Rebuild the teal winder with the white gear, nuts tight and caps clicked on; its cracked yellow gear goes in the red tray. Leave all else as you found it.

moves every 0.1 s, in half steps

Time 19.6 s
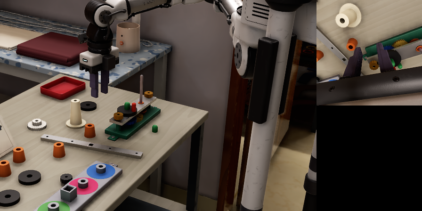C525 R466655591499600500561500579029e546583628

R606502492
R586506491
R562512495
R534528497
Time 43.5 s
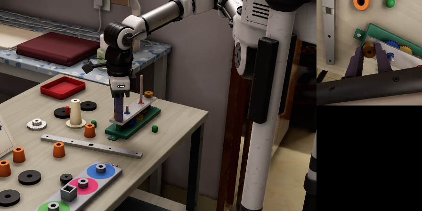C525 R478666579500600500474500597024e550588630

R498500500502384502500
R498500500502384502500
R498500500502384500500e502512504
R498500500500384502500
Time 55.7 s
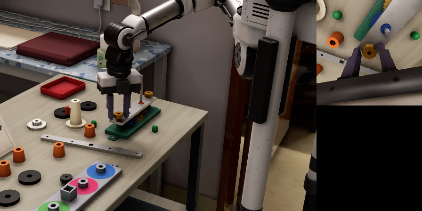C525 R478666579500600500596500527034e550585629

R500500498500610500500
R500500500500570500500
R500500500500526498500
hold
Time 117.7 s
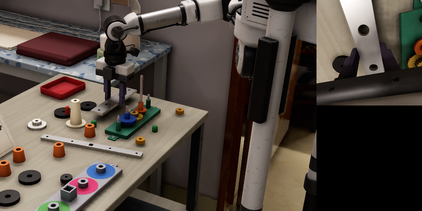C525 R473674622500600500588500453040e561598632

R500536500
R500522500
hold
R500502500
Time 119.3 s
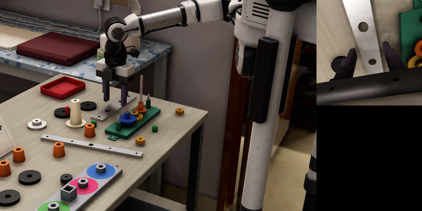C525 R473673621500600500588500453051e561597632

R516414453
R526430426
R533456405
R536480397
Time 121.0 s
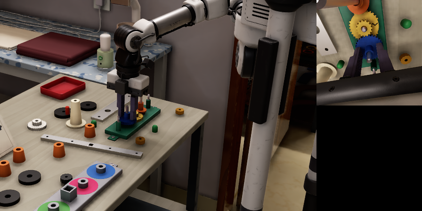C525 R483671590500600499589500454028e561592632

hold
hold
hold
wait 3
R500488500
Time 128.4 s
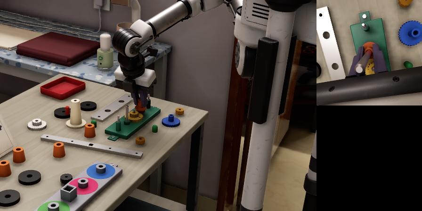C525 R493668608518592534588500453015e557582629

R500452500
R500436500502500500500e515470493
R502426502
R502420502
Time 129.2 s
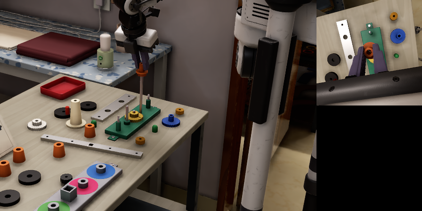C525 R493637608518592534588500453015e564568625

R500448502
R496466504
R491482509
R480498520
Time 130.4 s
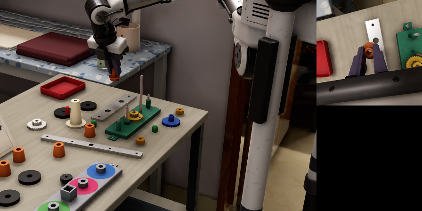C525 R471655631519592534588499453015e548579628

R450582548
R461576537
R470564526
R483548515
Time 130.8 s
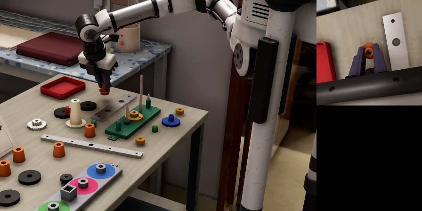C525 R463670638518592534588500453015e540590628

R493534507
R498522502
R500516500
hold
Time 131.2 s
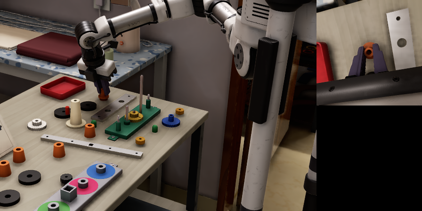C525 R463674639518592535588500453015e538593628

hold
R500504500498500500513
hold
hold
R500504500500500500500
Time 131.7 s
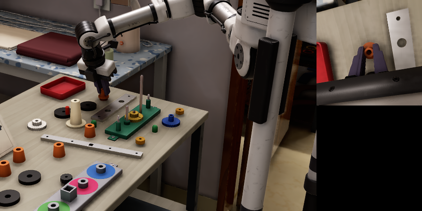C525 R463674639518592534588500453022e538593628

R500502500
hold
hold
hold
R500490500
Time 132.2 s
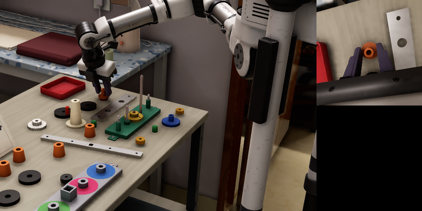C525 R463675639518592534588500453028e538593628

R500478500
R502458498
R504442494498500500511
R511426485496500502500
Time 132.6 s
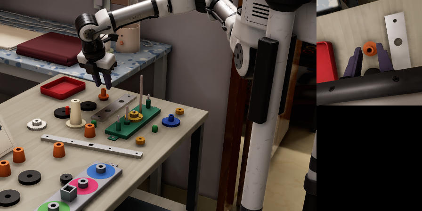C525 R463668638518592534588500453028e540589628

R520418470492500505500
R532414453488500505500
R541416439485500507500
R546428428481500510500
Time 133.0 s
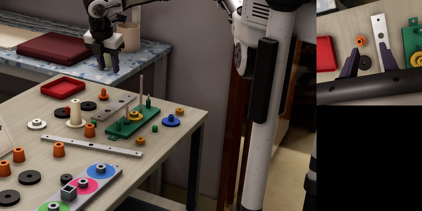C525 R469649629514595527589501453039e550579628

R548442424481500510500
R550462422479500508500e560496503
R550478422479500508500e559510505
R548494424479500510500
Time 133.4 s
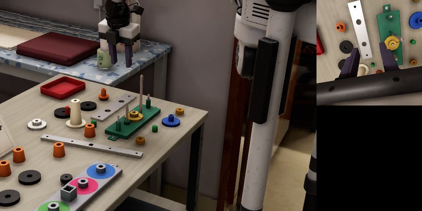C525 R479640613507599513589500454039e563577628

R546502428481502510500
R537516439483502507500
R528530454486500505500
R516552471
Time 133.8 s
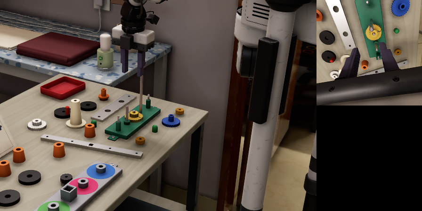C525 R487643600501600502588500453039e572581629

R509568485496500502500
R502578494
R500584498498500500500e495548510
R500582498
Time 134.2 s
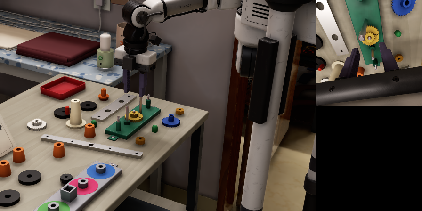C525 R488659598500600500588500453039e572589631

R500572500
R500554500
R500540500
R498528500
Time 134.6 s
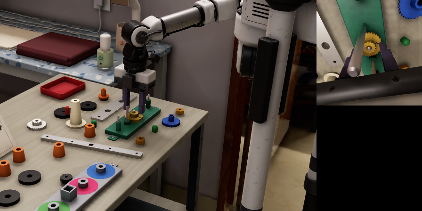C525 R488671598500600500588500453039e571596632

R498520500
R500510500
hold
hold
R500500500500500500461
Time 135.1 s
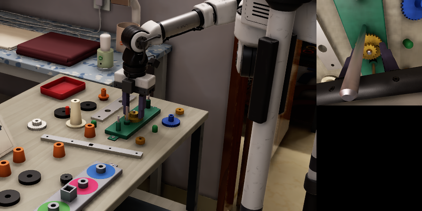C525 R488674598500600500588500453039e570597632

hold
hold
hold
hold
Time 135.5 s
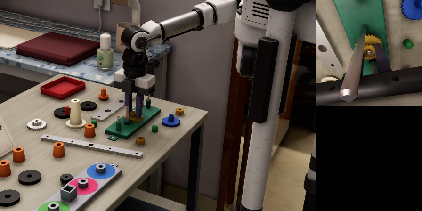C525 R488674598500600500588500453022e570597632

hold
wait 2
R500484500
R500466500
R502440500
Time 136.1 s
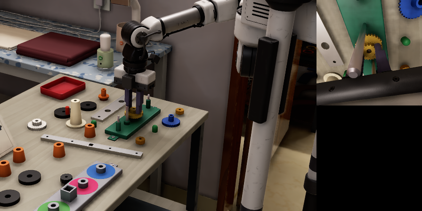C525 R488669598500600500588500453022e570595632

R498420502
R484414503
R466426507
R439452517
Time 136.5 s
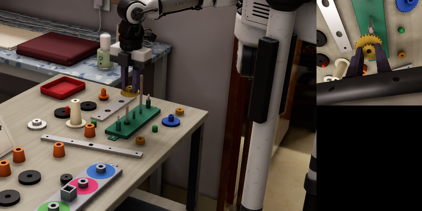C525 R485654599500600500588500453022e569587631

R416476525e426500500
R401492536e414510499
R395498544e413512495
R396500554
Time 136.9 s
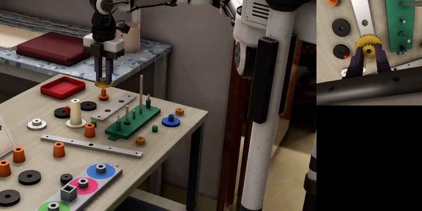C525 R463651607501600499588499453022e553588630

R401502562
R407502572
R414502579
R421502587
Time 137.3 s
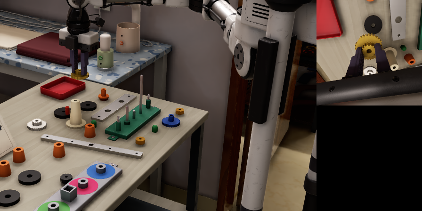C525 R444651622500600499588499453022e536590627

R427504594
R436514601
R444528603
R457552592
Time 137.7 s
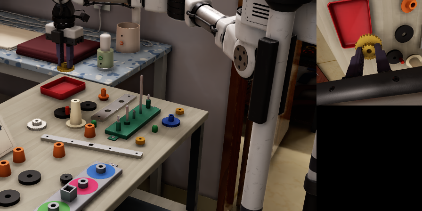C525 R432654642500600499588499453022e521594621

R470568575
R484564549
R494546527
R499524510
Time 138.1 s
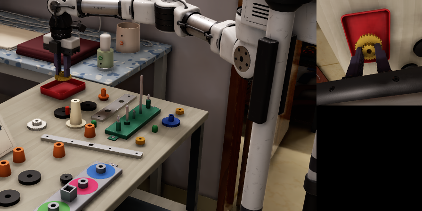C525 R428665650500600500588500453022e513602617

R500508504
hold
hold
R500514500
R500528500
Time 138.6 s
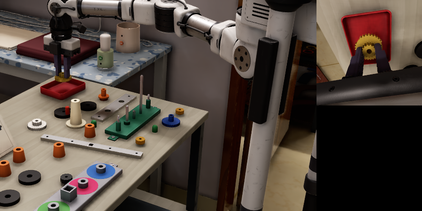C525 R429667651500600500588500453022e512603617

R500542500
R500546500
R500538500
R500526500
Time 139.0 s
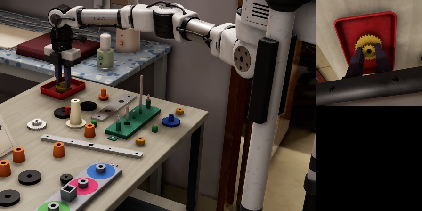C525 R429675651500600500588500453022e512607616

hold
R500506500
hold
hold
R500506500500500500516
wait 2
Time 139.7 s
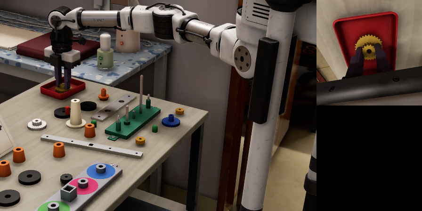C525 R429676651500600500588500453022e512608616

hold
hold
hold
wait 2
R500490500
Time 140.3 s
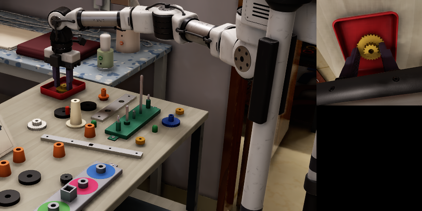C525 R428677651500600500588500453038e511608616

R500474500
R500452500
R500442496
R498454480
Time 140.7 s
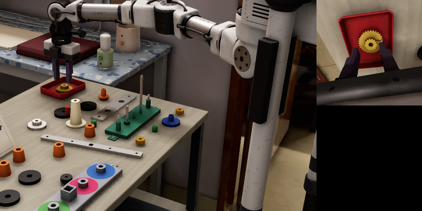C525 R428668650500600500588500453038e513604617

R495474460
R491490433
R487496411
R486498397
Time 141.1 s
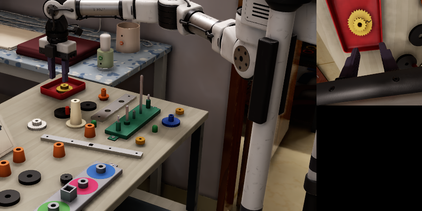C525 R426665638500600500588500453038e515600618

R485498393
R485500391
R485500391
R485500391e481504487
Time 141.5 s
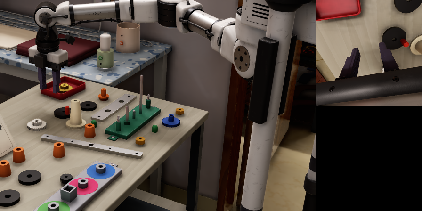C525 R423665615500600500588500453038e514599617

R483502393e472508482
R484516397e468508478
R487530407
R490536429
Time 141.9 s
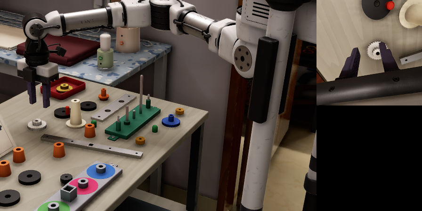C525 R420668594500600500588500453038e508600613

R494532454498500500500
R498520478
hold
hold
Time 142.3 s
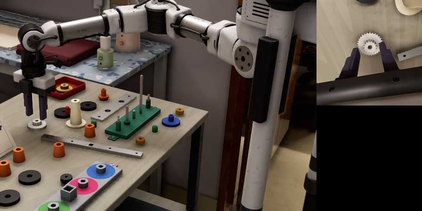C525 R419672588500600500588500453038e506602612

hold
R500502498
R500508496
R500516496
R500522498
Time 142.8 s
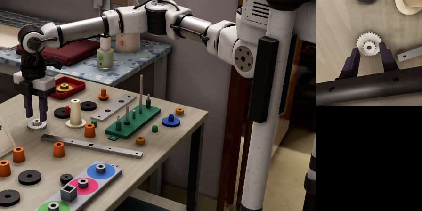C525 R419674587500600500588500453038e506603612

R500522500
R500518500
R500510500
hold
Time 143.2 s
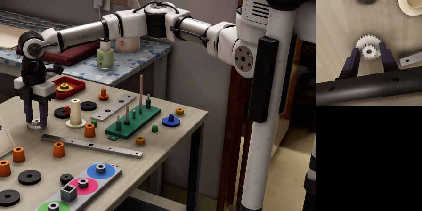C525 R419678587500600500588500453038e505605611

hold
R500500500500500500462
hold
hold
hold
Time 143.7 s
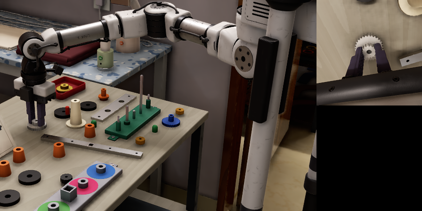C525 R419678587500600500588500453022e505605611

hold
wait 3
R500488500
R502470500
R504442502
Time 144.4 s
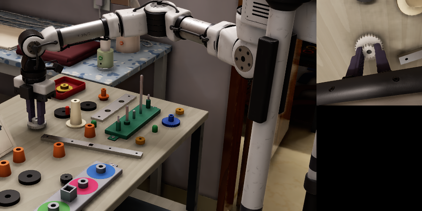C525 R419675587500600500588500453022e506604612

R508420503
R529406506
R551404510
R577420514
